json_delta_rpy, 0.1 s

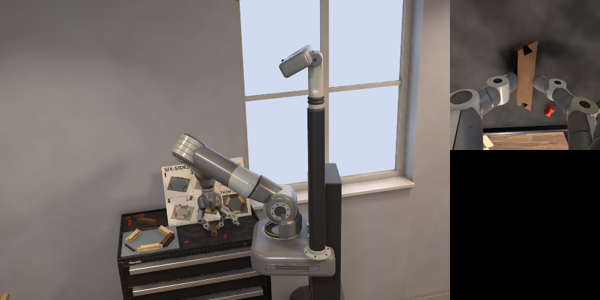R 392 -372 32, -5 -1 -100, -97 -25 5, 18, tips 0 -21 175, 30 116 164, 0 20 178, -30 115 164. Base. Camera 15 1476 1007, 15 -94 -30, -99 -13 -7

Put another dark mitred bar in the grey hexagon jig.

{"arm": {"position": {"x": 4.6, "y": 2.3, "z": 13.0}, "rotation": {"roll": 0.0, "pitch": 0.0, "yaw": 1.0}, "grip": 0.02, "index": {"index_x": 0.0, "index_y": -2.3, "index_z": 1.9}, "ring": {"ring_x": 0.0, "ring_y": -2.5, "ring_z": 0.8}}}
